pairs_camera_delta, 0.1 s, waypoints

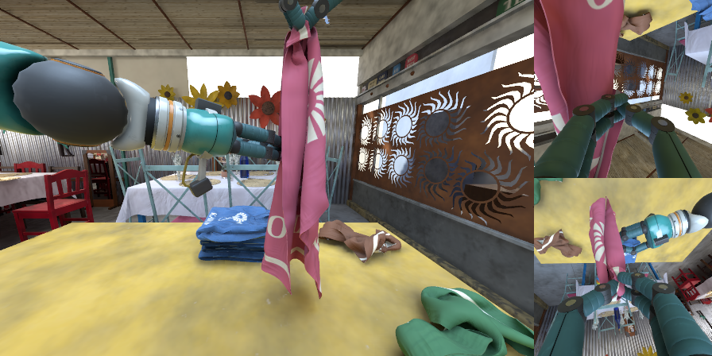R 40 -203 224, -27 75 60, -96 -13 -25, 0, tips 0 -12 144, 12 1 144, -12 0 146. L 11 -49 307, 80 8 60, -59 -13 80, 0, tips 0 0 144, 12 -1 146, -12 -1 146. Base. Head 0 10. Camera 1099, 0 -98 -17

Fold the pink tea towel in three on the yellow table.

R: rotation rx=+0.4 ry=-0.4 rz=-0.3 grip=+1 thumb thumb_x=+0 thumb_y=+21 thumb_z=-11 index index_x=+0 index_y=-15 index_z=-9 middle middle_x=+0 middle_y=-18 middle_z=-10 | L: position x=+0 y=+0 z=+0 thumb thumb_x=+0 thumb_y=-22 thumb_z=-15 index index_x=+0 index_y=+19 index_z=-11 middle middle_x=+0 middle_y=+18 middle_z=-10 | base forward=+0 left=+0 turn_left=+0.0 | head pan=+0.0 tilt=+0.9
